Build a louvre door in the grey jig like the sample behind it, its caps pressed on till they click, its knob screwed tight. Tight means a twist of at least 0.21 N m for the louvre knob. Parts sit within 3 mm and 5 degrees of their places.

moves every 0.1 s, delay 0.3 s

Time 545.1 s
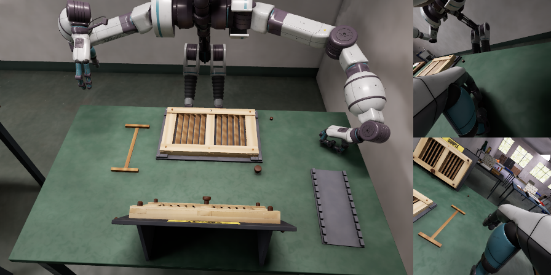C550 R375694504500600500496500400119t521486652i530630654m506630655e327711603 L643765461497600503574504433008t524462633i526422635m509446593e650677541

Lt500497500i500502500
Lt500499499i500501499m500500499
Lt501496498i501503498m500500496
Lt501495497i501506497
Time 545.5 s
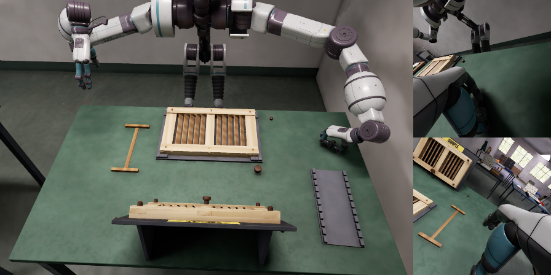C550 R375694504500600500496500400119t521486652i530630654m506630655e327711603 L643765461497600503574504433004t524461633i527427636m509446593e650677541

Lm500500496
Lt501493498i501507498m500500496
L500498500m500500496
L500492500m500500496
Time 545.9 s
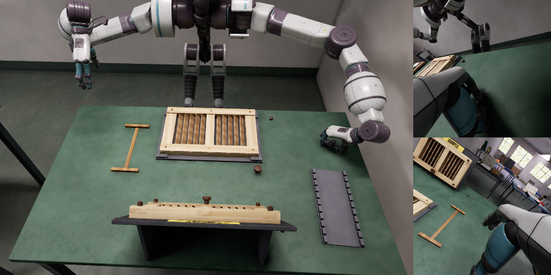C550 R375694504500600500496500400119t521486652i530630654m506630655e327711603 L643765461497600503574504433002t524459633i527428635m509446589e650677541

L500482500i501506497m500500496
L500469500500497500500
L499459500500494500500m500500496
L493450499500489500500e508484514
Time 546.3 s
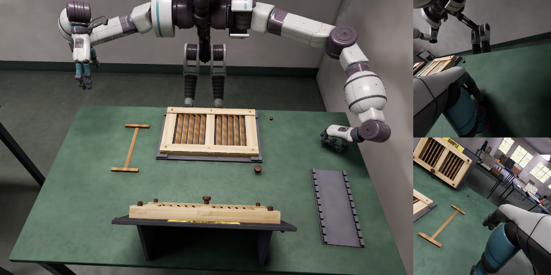C550 R375694504500600500496500400119t521486652i530630654m506630655e327712603 L643763461497600503574504433002t524459633i527428636m509446585e650677541

L483447498500484500500e509483516
L464460495501479501500m500499498e508488517
L447480492501475501500e507496514
L436495491500473501500e507500513
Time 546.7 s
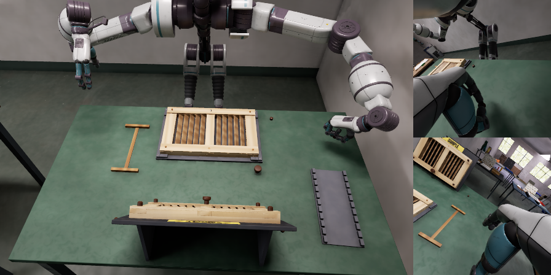C550 R375694504500600500496500400119t521486652i530630654m506630655e327712603 L641745461497600503581504441002t524459633i527428635m509446580e653673546

L433499490500471501500e507502514
L433500491499470502500e507502514
L433500491499469502500e506500512
L434500492499470502500e505498511
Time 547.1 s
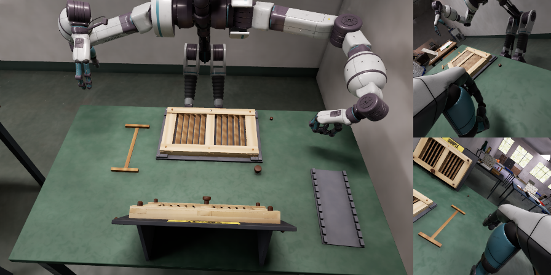C550 R375694504500600500496500400119t521486652i530630654m506630655e327711603 L620737457498600503596503472003t524459633i527428635m509445579e656670552

L433500492499470502500e502499505
L433500491498471502500e500498499
L432501491498473501500e496495493
L433500491498475501500e492490485
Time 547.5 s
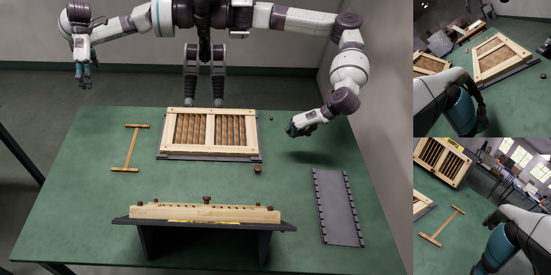C550 R375694504500600500496500400119t521486652i530630654m506630655e327711603 L594737453497600502599502514003t524459633i527428635m509445579e657669556

L434502491499478502500e488486478
L442508492498483502500
L454516494499488501500
L472522497
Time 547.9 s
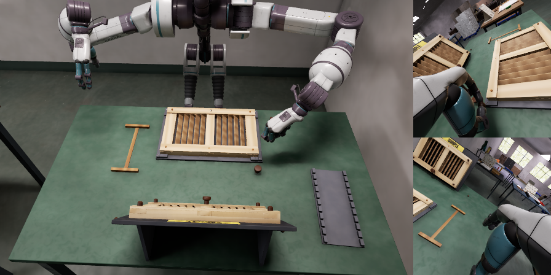C550 R375694504500600500496500400119t521486652i530630654m506630655e327711603 L567737449497600500587502549003t524459633i527428635m509445579e656666552

L487525499499498501500
L496519500
L499509500
hold
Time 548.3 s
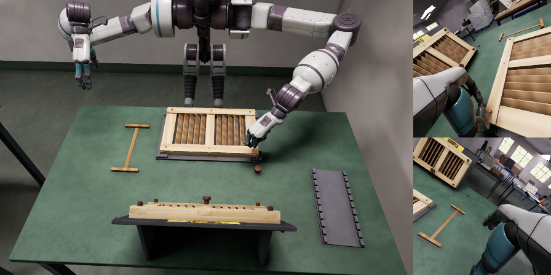C550 R375694504500600500496500400119t521486652i530630654m506630655e327711603 L551743447497600500579503561003t524459633i527428635m509445579e650663542

hold
L500502500
L501504500
L501506499
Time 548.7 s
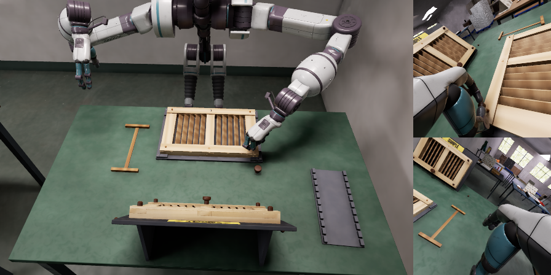C550 R375694504500600500496500400119t521486652i530630654m506630655e327711603 L551747447496600499579504561003t524459633i527428635m509445579e650665541

L500506499
L500506499
L500506500
L500506500e498499498
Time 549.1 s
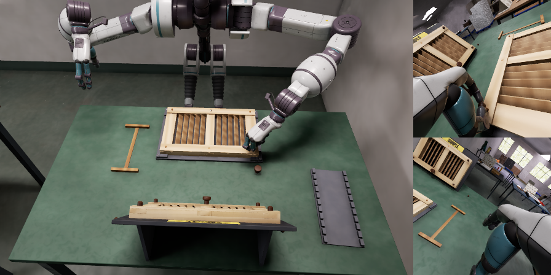C550 R375694504500600500496500400119t521486652i530630654m506630655e327712603 L551748446496600499579504561003t524459633i527428635m509445579e650665541

L500506500e498497498
L500505500e499499498
L500505500
L500503499
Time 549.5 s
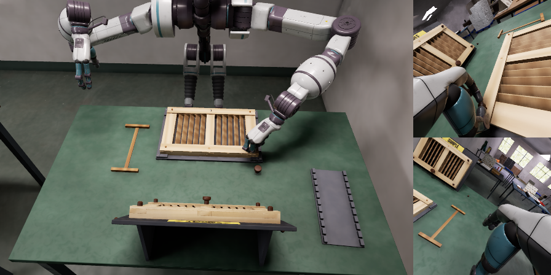C550 R375694504500600500496500400119t521486652i530630654m506630655e327712603 L551751446496600499579504561003t524459633i527428635m509445579e650666541

hold
L499502499
L499501500
L499501501
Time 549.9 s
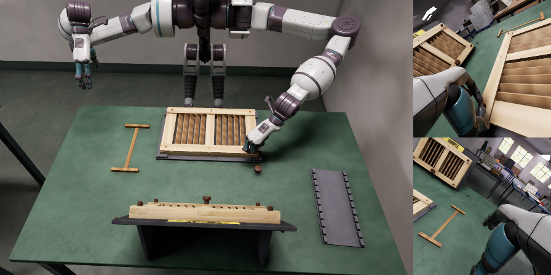C550 R375694504500600500496500400119t521486652i530630654m506630655e327712603 L551752446496600499579504561002t524459633i527428635m509445579e649666540

L500501501
L501501501
L501501500
L500501499
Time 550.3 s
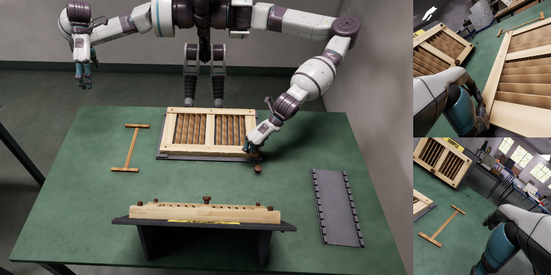C550 R375694504500600500496500400119t521486652i530630654m506630655e327712603 L551753446496600499579504561002t524459633i527428635m509445579e649666540

L499501499
hold
hold
Lt500491496i502510495m500500501
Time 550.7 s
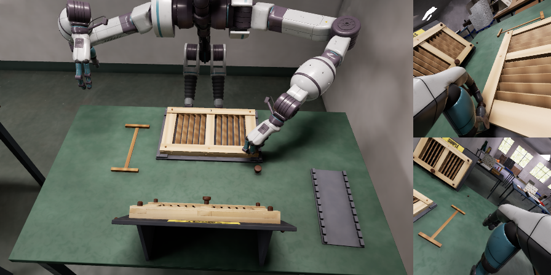C550 R375694504500600500496500400119t521486652i530630654m506630655e327712603 L551753446496600499579504561003t524459633i527428635m509445579e649666540

L500501500t501485493i503515491
L500502500t501484492i503516490
L500503500t502483493i503516491
L500505500500500499500t503486494i501513493m500499499
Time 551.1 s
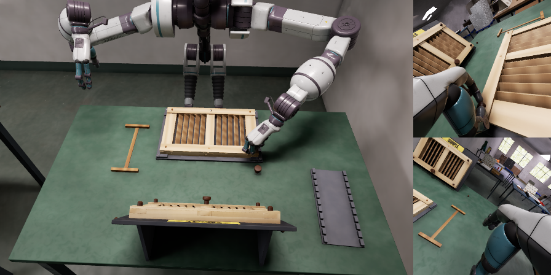C550 R375694504500600500496500400119t521486652i530630654m506630655e327711603 L551753446496600499579504561002t524459633i527429635m509445579e649666540

L500506500t505487495i496511494
L500508500t506485494i497513493
L501510500t506483493i501516491
L501510500
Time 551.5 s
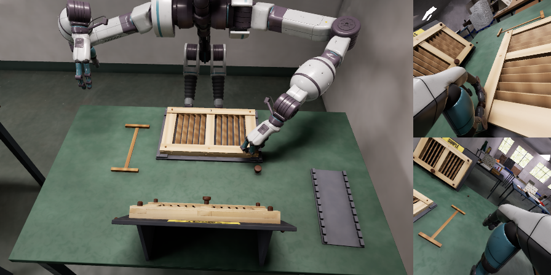C550 R375694504500600500496500400119t521486652i530630654m506630655e327711603 L551754446497600498579504561001t521458632i531430635m509444579e649666540

L500501499500500500500
hold
hold
hold
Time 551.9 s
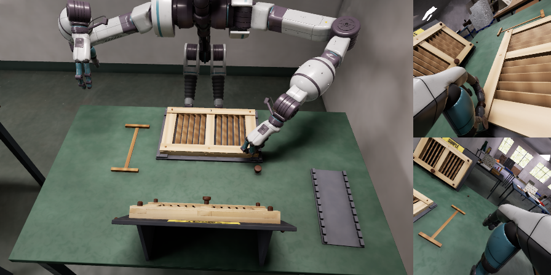C550 R375694504500600500496500400119t521486652i530630654m506630655e327712603 L551754446497600498579504561001t522458632i532430634m509444579e649667540

hold
hold
L500500500
hold
hold
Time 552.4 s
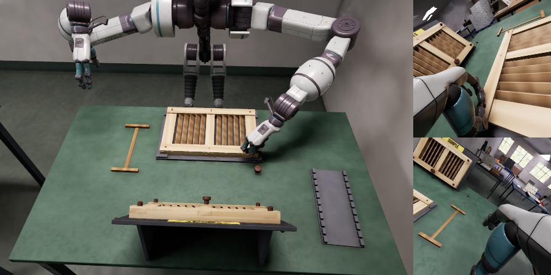C550 R375694504500600500496500400119t521486652i530630654m506630655e327711603 L551754446496600498579504561001t522458633i532430635m509444579e649667540

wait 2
Lt502491497i498508496
Lt500500501i500501500
Lt500501500i501500500
L500501499i501499500
Lt501500499
Lt501501499i500498499m500500501
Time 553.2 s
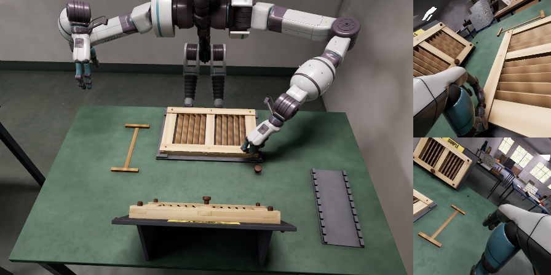C550 R375694504500600500496500400119t521486652i530630654m506630655e327711603 L551754446497600498579504561003t522459633i532429635m509444579e649667540

Lt501505500i500493500m500501503
Lt502509502i497488500m500501507
Lt502510502i495490500m500500507
Lt502508501i494495500m500500507
L500497501t502505500m500500507
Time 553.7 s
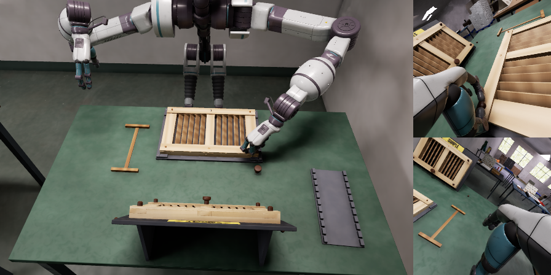C550 R375694504500600500496500400119t521486652i530630654m506630655e327712603 L551754446497600498579504561006t522462632i533426635m509444580e649667540

L500489501i498501500m500501506
L500479501t500499500
L500470501t499495500
L500468501t499494499e502488506
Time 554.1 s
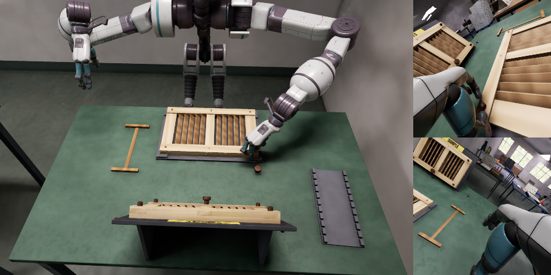C550 R375694504500600500496500400119t521486652i530630654m506630655e327712603 L551753446497600498579504561020t525471633i527417635m509445589e649666540

L500471500t499496499e502489505
L500481500t500498500
L500490499
hold
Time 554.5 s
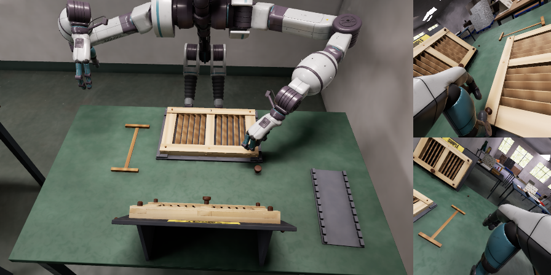C550 R375694504500600500496500400119t521486652i530630654m506630655e327712603 L551743446496600498579504561016t524468633i526418635m509445592e650664542

hold
hold
hold
Le501507500
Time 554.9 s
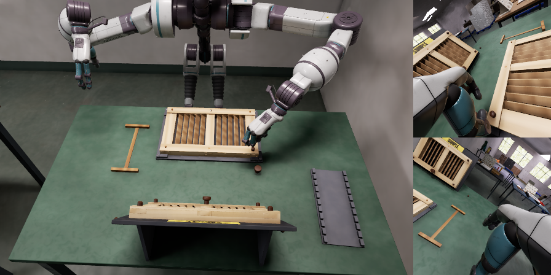C550 R375694504500600500496500400119t521486652i530630654m506630655e327712603 L551738446497600498579504561014t524466633i526418635m509445592e650662543

Le503516500
Re501500500 Le503520502
Re500499500 Le502520502
Le502519502
Le501519501
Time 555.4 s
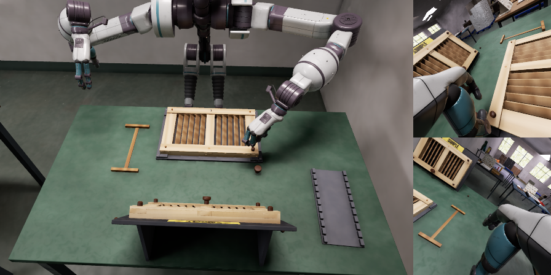C550 R375694504500600500496500400119t521486652i530630654m506630655e327711603 L551738446497600498579504561014t524466633i526418635m509445592e651665543

Le501518501
Le500519500
Le500519501
Le500519502
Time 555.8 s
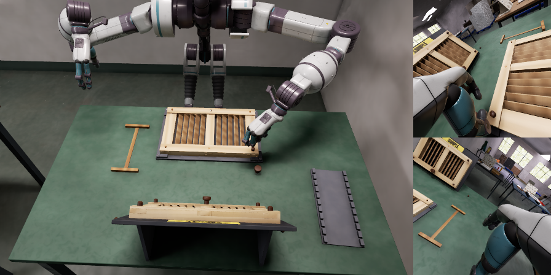C550 R375694504500600500496500400119t521486652i530630654m506630655e327711603 L551738446497600498579504561014t524466633i526418635m509445592e652673544

Le500518502
Le499520501
Le499519501
Le498518500
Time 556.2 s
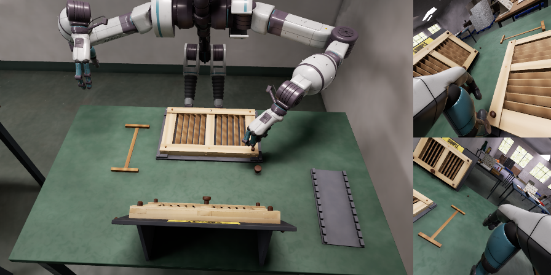C550 R375693504500600500496500400119t521486652i530630654m506630655e327711603 L551738446496600498579504561014t524466633i526418635m509445592e652680544

L500500500e498520501
Le497520500
Le497521501
Le496520500
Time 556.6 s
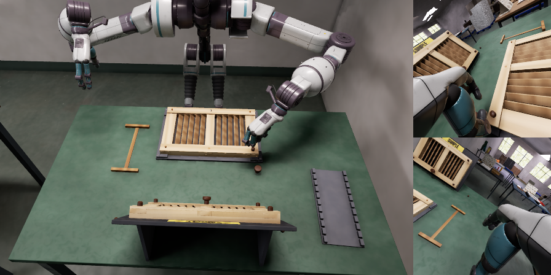C550 R375694504500600500496500400119t521486652i530630654m506630655e327711603 L551738446496600498579504561014t524466633i526418635m509445592e651688545

Le495522500
Le495522500
L500501500e494523500
Le493525500
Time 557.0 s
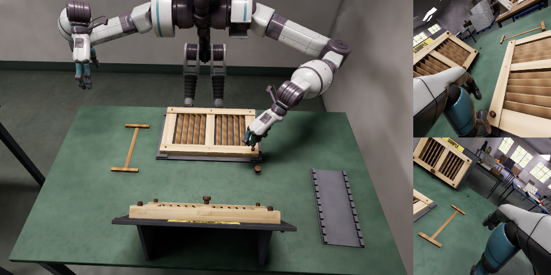C550 R375694504500600500496500400119t521486652i530630654m506630655e327711603 L551738446496600498579504561014t524466633i526418635m509445592e650696545

Le492526500
Le491525499
L500500500e490525499
Le488527498
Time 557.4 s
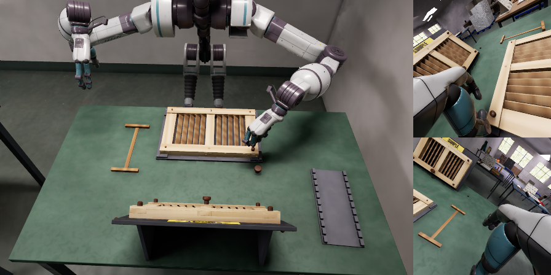C550 R375694504500600500496500400119t521486652i530630654m506630655e327711603 L551738446496600498579504561014t524466633i526418635m509445592e648705545

Le486529498
Le484529497
Le483529497
Le483528497
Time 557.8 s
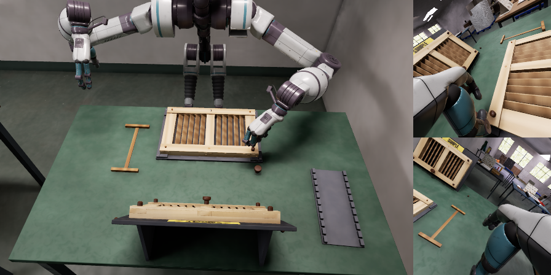C550 R375694504500600500496500400119t521486652i530630654m506630655e327711603 L551738446496600498579504561014t524466633i526418635m509445592e644716545

L500501500
hold
hold
hold
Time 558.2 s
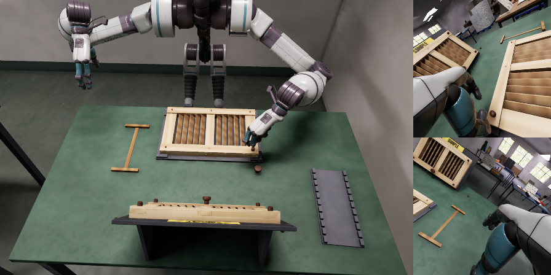C550 R375694504500600500496500400119t521486652i530630654m506630655e327712603 L551738446496600498579505561014t524466633i526418635m509445592e638728544

L505500509
L511500520
L520499535
L525498546
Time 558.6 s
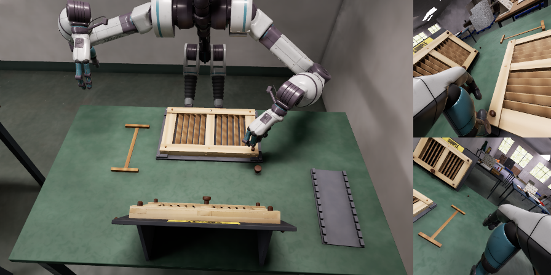C550 R375694504500600500496500400119t521486652i530630654m506630655e327711603 L551738446496600498579504561014t524466633i526418635m509445592e637729544

L527499550
L526500549501500499500
L522500540e528469546
L515500527
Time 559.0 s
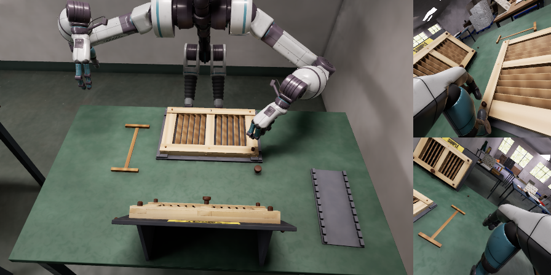C550 R375694504500600500496500400119t521486652i530630654m506630655e327712603 L556738456497600498579504561014t524466633i526418635m509445592e646725557

L510500517
L507501513
L508500513
L508500514e512473519
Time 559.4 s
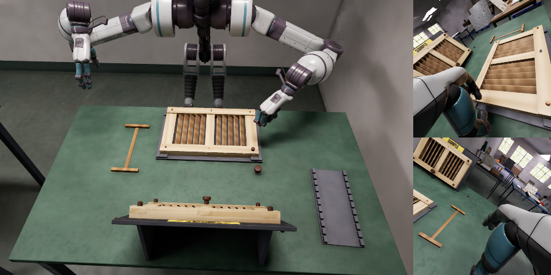C550 R375693504500600500496500400119t521486652i530630654m506630655e327712603 L566738475497600497579504561014t524466633i526418635m509445592e657713575

L508499515e513462519
L507500514e511465518
L507500514e507476517
L507500514e503498518
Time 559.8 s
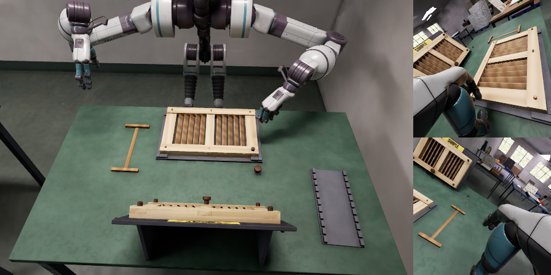C550 R375694504500600500496500400119t521486652i530630654m506630655e327712603 L569738480497600498579503561014t524466633i526418635m509445592e661704583

L508500515e499517518
L509500515e495532518
L509501516e494534519
L509500515
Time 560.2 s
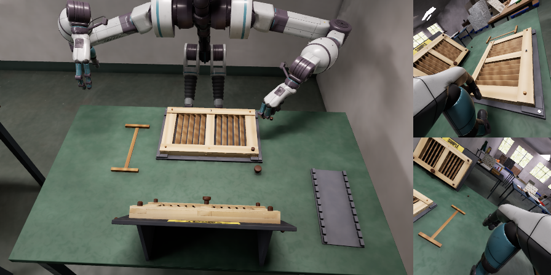C550 R375694504500600500496500400119t521486652i530630654m506630655e327712603 L572738486497600498579503561014t524466633i526418635m509445592e664695590

L508501516
L508500516
L511505520
L515513525
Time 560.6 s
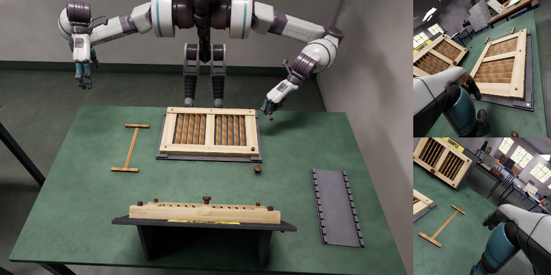C550 R375694504500600500496500400119t521486652i530630654m506630655e327712603 L575738493497600498579504561014t524466633i526418635m509445592e662708598

L513522524
L508528515
L503530506501500499500
L501530501
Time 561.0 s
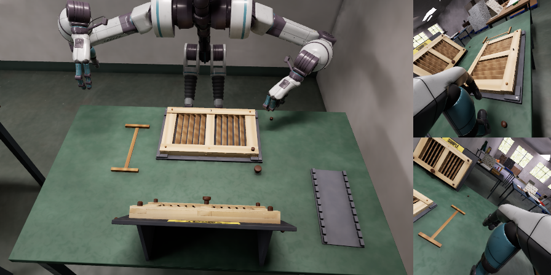C550 R375694504500600500496500400119t521486652i530630654m506630655e327712603 L579740501497600498579504561014t524466633i526418635m509445592e657721608

L500521500
L500510500
hold
hold
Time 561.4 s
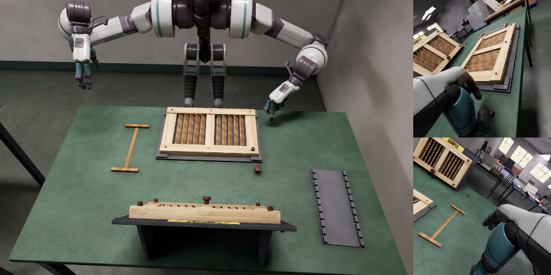C550 R375694504500600500496500400119t521486652i530630654m506630655e327711603 L582751505497600498579503561014t524466633i526418635m509445592e653728616

hold
L499509499
L498519498
L498524498
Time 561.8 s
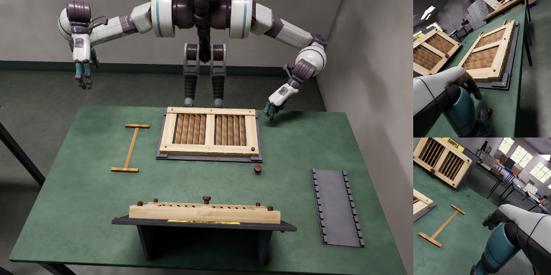C550 R375694504500600500496500400119t521486652i530630654m506630655e327711603 L582754505497600498579503561014t524466633i526418635m509445592e653729617

L499521499
L500513500
hold
L500501500
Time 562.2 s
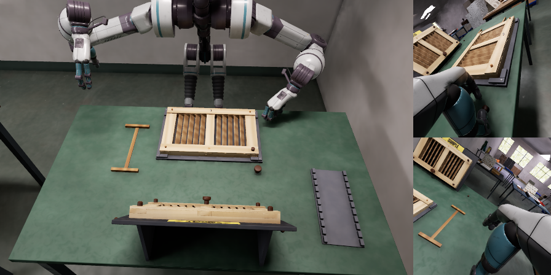C550 R375694504500600500496500400119t521486652i530630654m506630655e327711603 L581761504497600499579503561014t524466633i526418635m509445592e652730617

hold
hold
L500501500
L500502500
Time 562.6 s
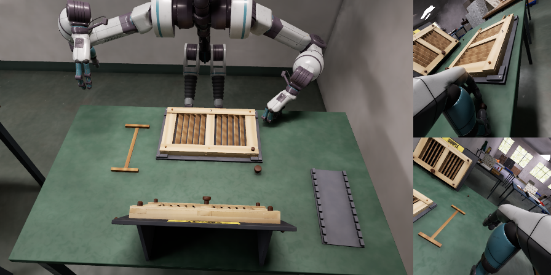C550 R375694504500600500496500400119t521486652i530630654m506630655e327711603 L581763504497600498579503561014t524466633i526418635m509445592e651732618

L500504500
L500505500
L500506500
L500505500
L500500500
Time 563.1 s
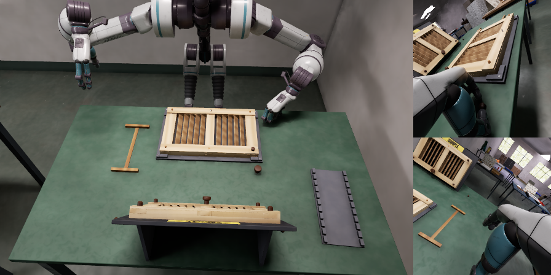C550 R375694504500600500496500400119t521486652i530630654m506630655e327711603 L581764504497600498579503561014t524466633i526418635m509445592e651732618

Li499500501
hold
hold
hold
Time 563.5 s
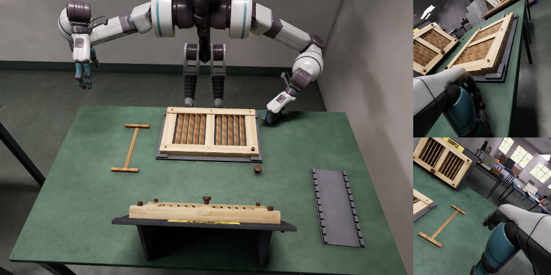C550 R375694504500600500496500400119t521486652i530630654m506630655e327711603 L581765504497600499579503561014t524466633i526418635m509445592e651732619

Li500499500
hold
L500500500
L500499500
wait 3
Lt500497500i500503500
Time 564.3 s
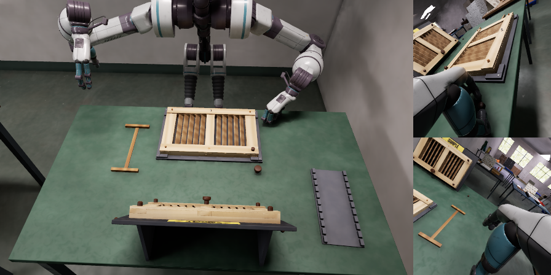C550 R375694504500600500496500400119t521486652i530630654m506630655e327711603 L581765504497600499579503561014t524466633i526417635m509445592e651732619

Lt500495500i501505500
hold
Li501505500
Li500505500
Lt500499500i500505500
Lt499498500i500505500
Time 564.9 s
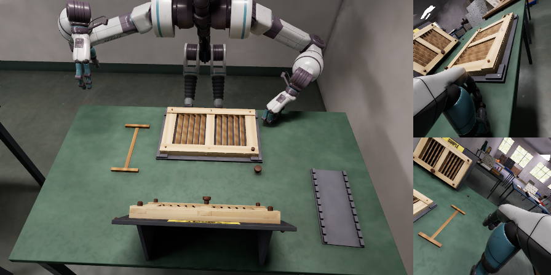C550 R375694504500600500496500400119t521486652i530630654m506630655e327711603 L581765504497600498579503561008t524462633i526421635m509445592e651732619

Lt500497500i501505500
Lt500499499i500501499
Lt501497498i501503498m500500497
Lt501494496i501505496m500501496
